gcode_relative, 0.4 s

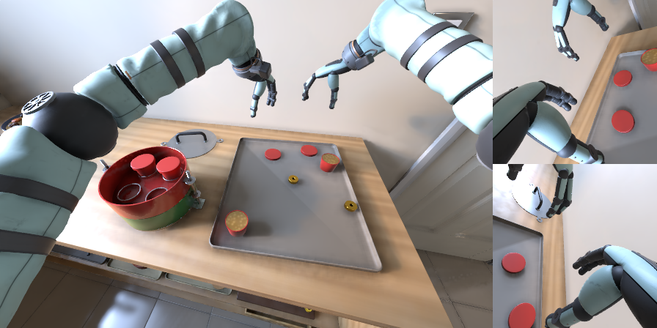R 717 -171 202, 0 0 -100, 68 74 0, 72, tips 13 -3 104, 18 81 105, 3 81 105. L 669 -10 202, 0 1 -100, -82 57 0, 73, tips 12 3 104, 18 -82 105, 3 -82 105. Base. Head 4 29. Camera 219 2 414, 72 6 -69, 7 -100 -2

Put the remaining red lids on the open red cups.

T1 G91 G1 X-0.2 Y1.1 Z0.3 A0.0 B0.0 C0.0 S72.0
T2 G91 G1 X-0.1 Y1.1 Z0.2 A0.0 B0.0 C0.0 S72.4
M100 (base) 2.5 -48.6 1.7
